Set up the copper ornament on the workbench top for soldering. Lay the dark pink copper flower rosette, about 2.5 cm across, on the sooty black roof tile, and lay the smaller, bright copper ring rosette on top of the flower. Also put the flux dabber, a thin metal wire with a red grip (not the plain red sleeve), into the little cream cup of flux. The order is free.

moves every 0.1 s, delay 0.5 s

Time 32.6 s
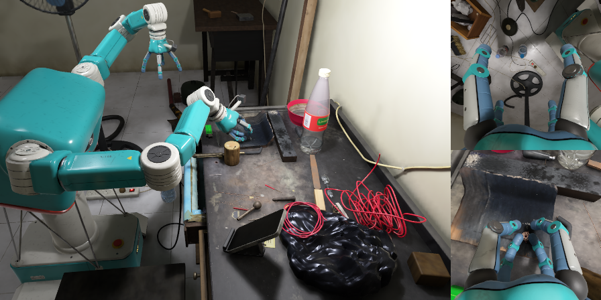C536 R518654483566572521473549417021t500480623i519500623m500515624r485500625e460625405 L435625560500600500509500400126t500573623i573500623m500427623r427500623e390599609

R500478497500502500500
R502468489500506501500
R504463479499511502500
R506467467499516503500r501500500
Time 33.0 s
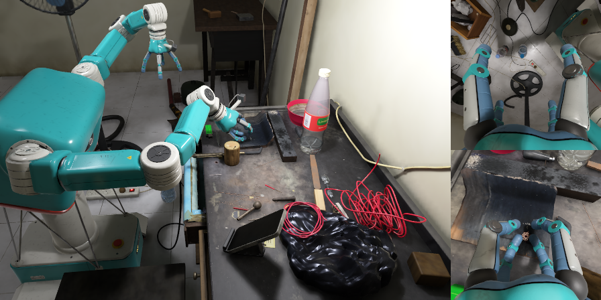C536 R518653483566572521473549417025t500479623i521500623m500518624r482500624e460625405 L435625560500600500509500400126t500573623i573500623m500427623r427500623e390599609

R508476458500520503500
R510486454500523503500
R510491453500524504500
R510496452500524504500
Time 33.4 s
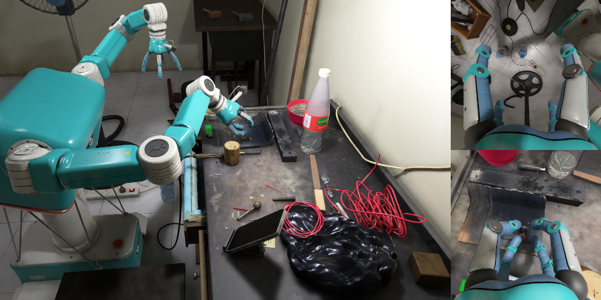C536 R519643480567573517467549419026t500480623i520500623m500520623r480500623e460620405 L435625560500600500509500400126t500573623i573500623m500427623r427500623e390599609

R510500452500524504500
R511505452501524504500
R510510454501523503500
R509519458501520503500
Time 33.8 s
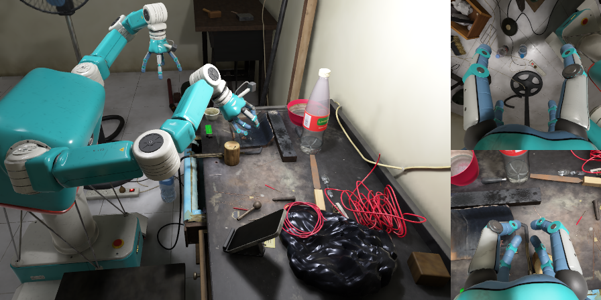C536 R522635462565576497442546433026t500480623i520500623m500520623r480500623e460613401 L436625560500600500509500400126t500573623i573500623m500427623r427500623e390599609

R507526466501517503500
R505530476501512502500
R503529486501507500500
R501524495
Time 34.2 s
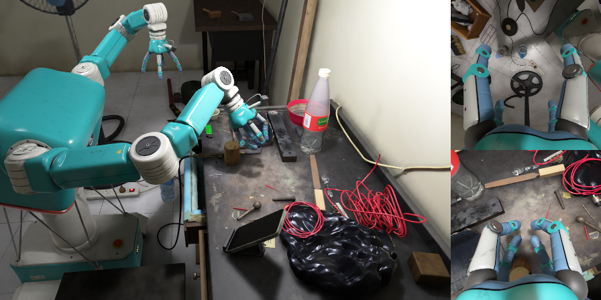C536 R526636441555580476420543458026t500480623i520500623m500520623r481500623e459612396 L435625560500600500509500400126t500573623i573500623m500427623r427500623e390599609

R499517499
R499509501
hold
hold
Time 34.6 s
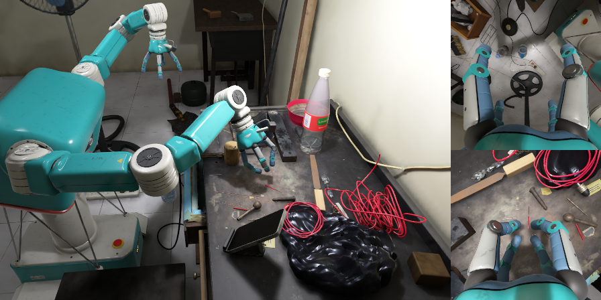C536 R529648427546582466411540477026t500480623i520500623m500520623r481500623e460617392 L436625560500600500509500400126t500573623i573500623m500427623r427500623e390599609

hold
hold
Rt500505500i496500500m500495500r505500500
R501499498i495500500
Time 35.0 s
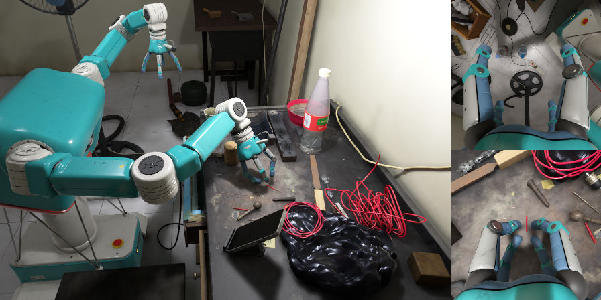C536 R529655427546582466411541479026t500480623i520500623m500520623r481500623e460622390 L435625560500600500509500400126t500573623i573500623m500427623r427500623e390599609

R502500497t500506500i495500500m500494500r506500500
R503501496t500505500i495500500m500494500r505500500
R503501497500501501500t500505498i493500497m500493497r507500497
R503501496t500502500i497500500m500497500r502500500
R503501497
R501502498m500501501r499500501
R500502500
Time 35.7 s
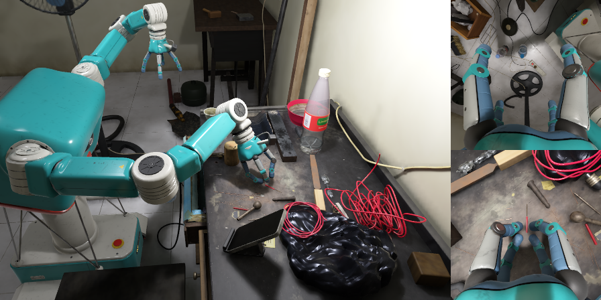C536 R530655426546582466411541478017t500485623i516500623m500516623r485500623e460622390 L435625560500600500509500400126t500573623i573500623m500427623r427500623e390599609

R499503500
R499503500
R499503500
R500503500
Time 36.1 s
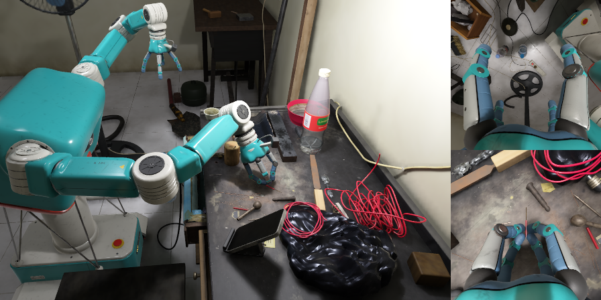C536 R531656425545582465411540479009t500489623i512500623m500511623r489500623e460622390 L435625560500600500509500400126t500573623i573500623m500427623r427500623e390599609

R499503500
R499498500
Rr498500501
Rm500502501
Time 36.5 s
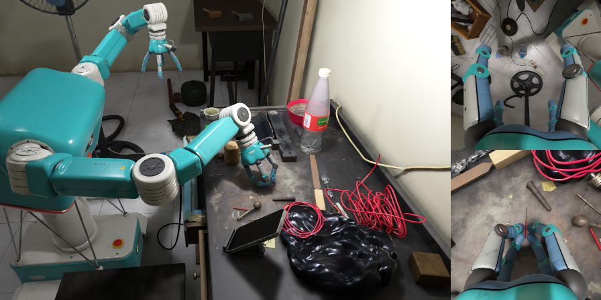C536 R531658425545582465411540479010t500488623i512500623m500512623r488500623e460623390 L435625560500600500509500400126t500573623i573500623m500427623r427500623e390599609

hold
hold
hold
R500500499
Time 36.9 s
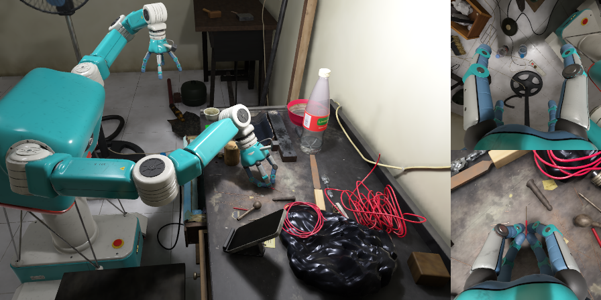C536 R531659425545582465411540479008t500488623i512500623m500510622r490500622e460623390 L435625560500600500509500400126t500573623i573500623m500427623r427500623e390599609

R500501499
hold
hold
Rm500492497r508500497
hold
R499500500r507500497
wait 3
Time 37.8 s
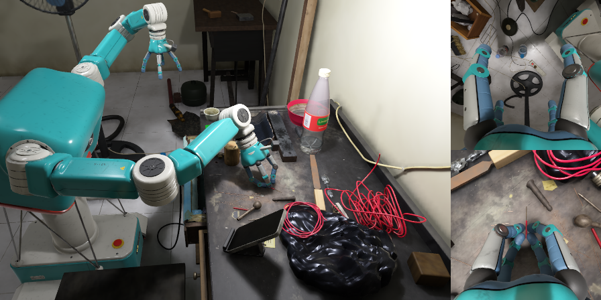C536 R531659425545582465411540479009t500488623i512500623m500511623r489500623e460623390 L435625560500600500509500400126t500573623i573500623m500427623r427500623e390599609

hold
hold
hold
Rm500491495r509500495
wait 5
